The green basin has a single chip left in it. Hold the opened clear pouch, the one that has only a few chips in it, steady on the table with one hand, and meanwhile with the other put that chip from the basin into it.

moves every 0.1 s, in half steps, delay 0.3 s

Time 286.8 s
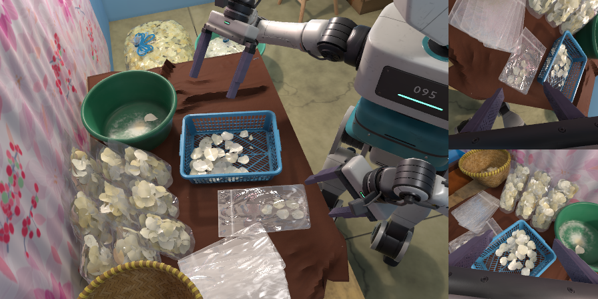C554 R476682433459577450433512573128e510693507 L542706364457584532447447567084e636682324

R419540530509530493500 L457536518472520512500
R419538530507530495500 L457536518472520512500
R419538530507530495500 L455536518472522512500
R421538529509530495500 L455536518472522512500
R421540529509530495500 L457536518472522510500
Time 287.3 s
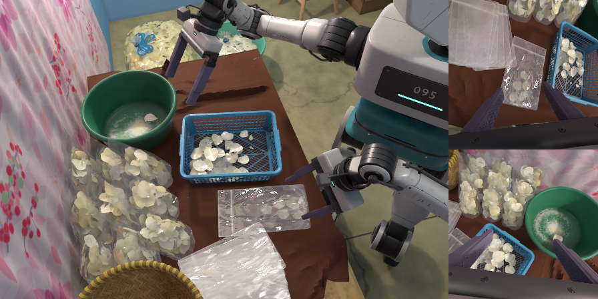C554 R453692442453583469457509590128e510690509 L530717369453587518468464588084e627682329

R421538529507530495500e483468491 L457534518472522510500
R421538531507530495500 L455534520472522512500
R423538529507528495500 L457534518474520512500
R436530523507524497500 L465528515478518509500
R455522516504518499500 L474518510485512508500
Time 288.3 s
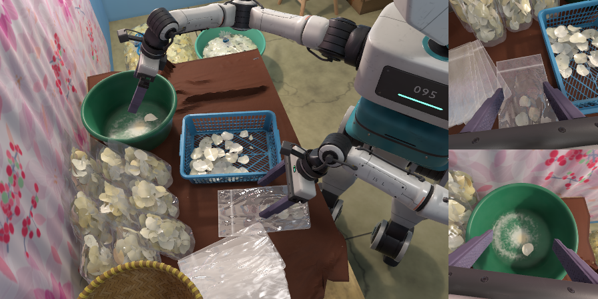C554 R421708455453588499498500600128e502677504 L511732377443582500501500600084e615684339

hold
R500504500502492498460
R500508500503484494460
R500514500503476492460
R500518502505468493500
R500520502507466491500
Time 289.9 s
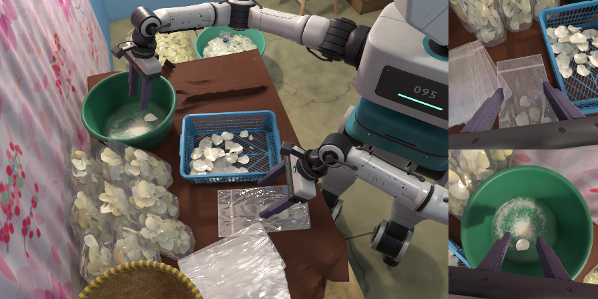C554 R421719457475596485435495576056e500675501 L511731376443582500501500600084e615684339

R503526507505466491500
R503530507507466493500
R505536509507468493500
R508546511505476495500
R511552510503488496500
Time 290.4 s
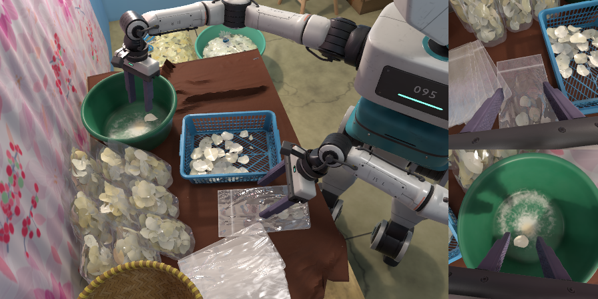C554 R422725458489598486414498551056e497670497 L511731376443582500501500600084e615684339

R511546508500496498500
R505532505
R504516503
hold
hold
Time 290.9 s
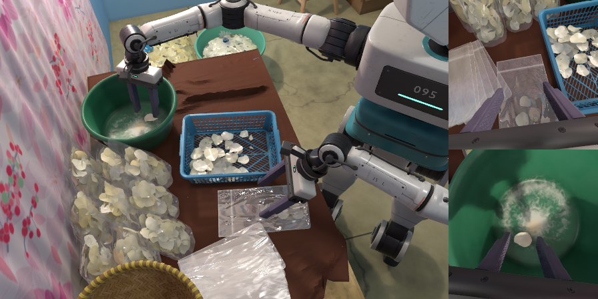C554 R424737460495599487407500537056e497671497 L511731376443582501501500600084e615684339

hold
R496506499
R494514497500498500500
R496520497
R498524498
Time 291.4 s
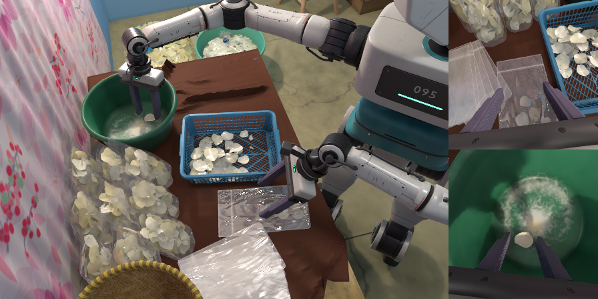C554 R424739461495599487407500537056e497671497 L511731376443582501501500600084e615684339

R498524500
R498522500
R500518500
R500512500
R500506500
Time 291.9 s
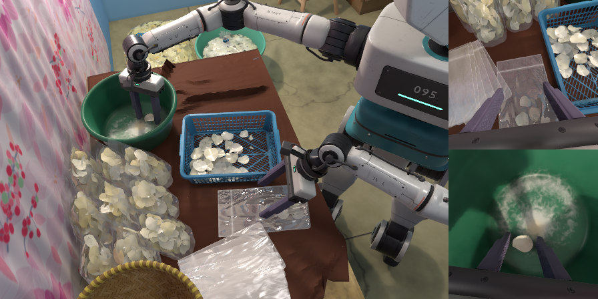C554 R424745460495599487407500536056e496670496 L511731376443582500501500600084e615684339

hold
hold
R500502500500500500497
R500500500
R500500502
R502500502
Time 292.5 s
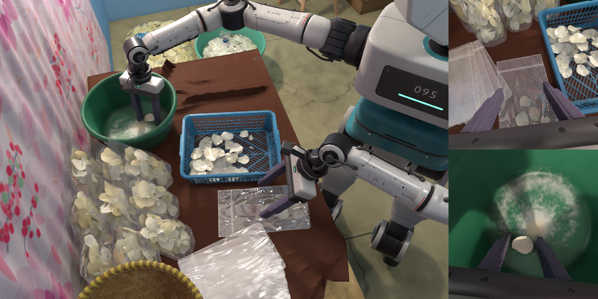C554 R424746460495599487407500536056e496669495 L511731376443582501501500600084e615684339

R502500502500500500497
hold
R500500500500500500497
hold
R500500500500500500497
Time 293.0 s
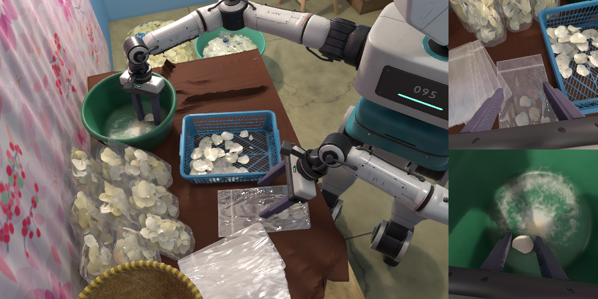C554 R424746460495599487407500536050e497670496 L511731376443582501501500600084e615684339

hold
hold
R500490500
R500478500
R498464500500502502500
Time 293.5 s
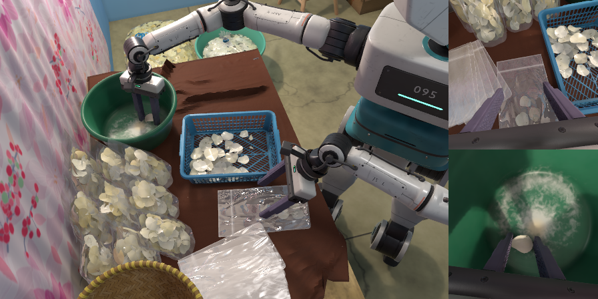C554 R424746460495599487407500536045e497670496 L511731376443582501501500600084e615684339

R496450497500506502500
R497434495498508502500
R497422495498510502500
R494412497500514502500
R493406495500516502500
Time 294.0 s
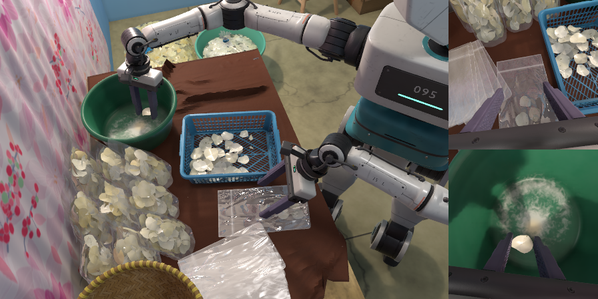C554 R423734460493599486408499540045e497671497 L511731376443582501501500600084e615684339

R495404491497516504500
R500406484497518504500
R516422462497522504500
R529440438497526506500
R542466423497528506500
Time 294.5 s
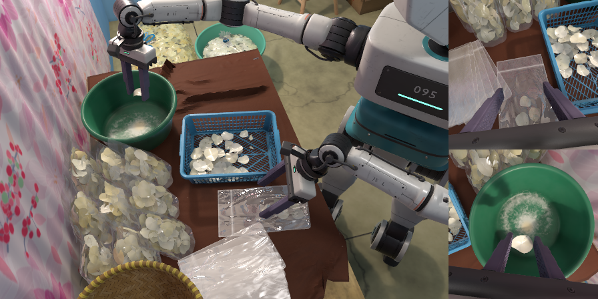C554 R422709458488598485415498553045e496666495 L511731376443582501501500600084e615684339

R551488417495528505500
R553504415495526505500
R555510413493524503500
R556510411493524503500
R555510413495524505500
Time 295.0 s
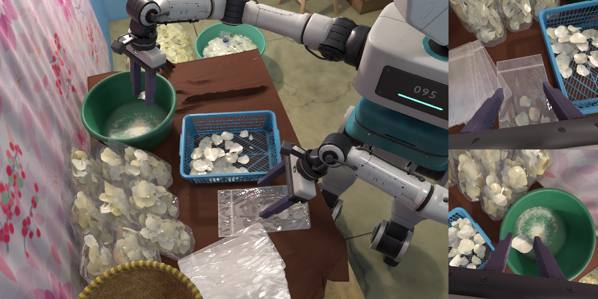C554 R433700437478597487432494573045e496666495 L511731376443582500501500600084e615684339

R555510413495524505500
R553510415493526503500
R553510415493526503500e486460456
R555510413495524503500e486456443
R555512415495524503500e488454433
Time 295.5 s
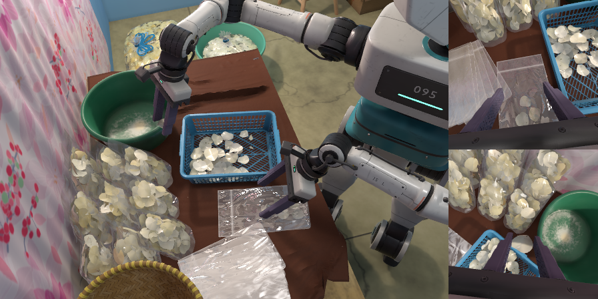C554 R448702413470595489452495587045e494658489 L511731376443582500501500600084e615684339

R553514417493524505500
R548524420493524505500
R544534424495524505500 L500502500
R538550433495524503500e504466418 L500510500
R531562444495522503500e509470423 L500520500e502502500
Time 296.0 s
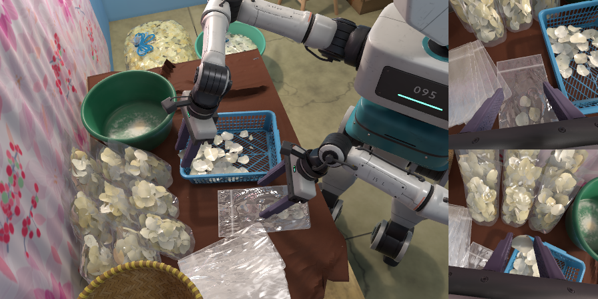C554 R463706390463593493474496596045e491645470 L511731376443582500501500600084e615684339

R516574462495518503500e507482436 L500530500
R506582477495514503500 L500534500
R500580486496510501500 L500534500
R499574490498508502500 L500530500
R501566494498506502500e505504464 L500524500
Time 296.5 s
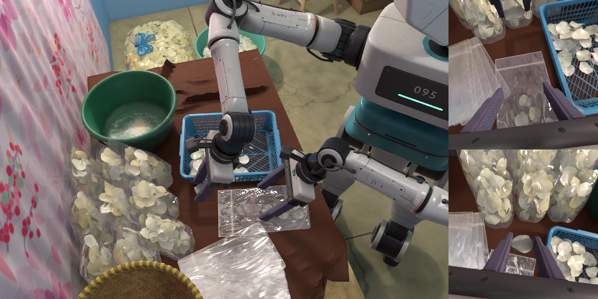C554 R470725377459591498493499600045e492640449 L511737376443582500501500600084e615686339

R501556496e504504472 L500522500
R500538498 L500516500
R500526502 L500512500
R500512500500500500500
R500504500
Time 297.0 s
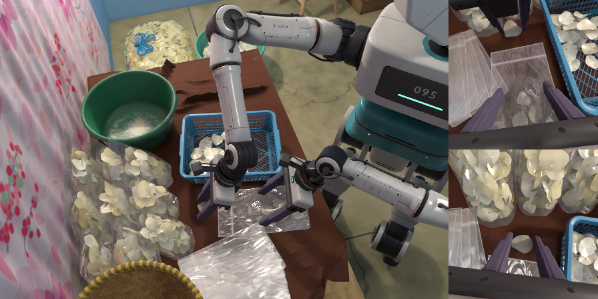C554 R470741375458591499497500600045e492643441 L511744376443582501501500600084e616690340

hold
hold
R504504503
R510506503
R513506506
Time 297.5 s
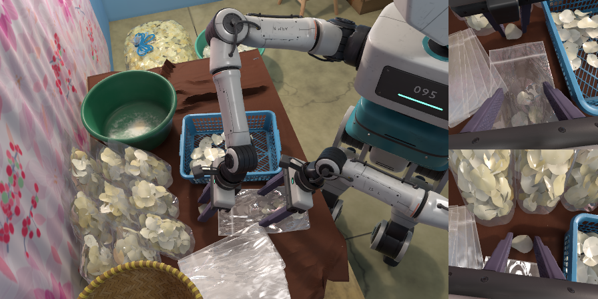C554 R470743375458591499497500600045e492644440 L511744376443582501501500600084e616690340

R514504504
R514502502
R514500500
R514498500
R512496500
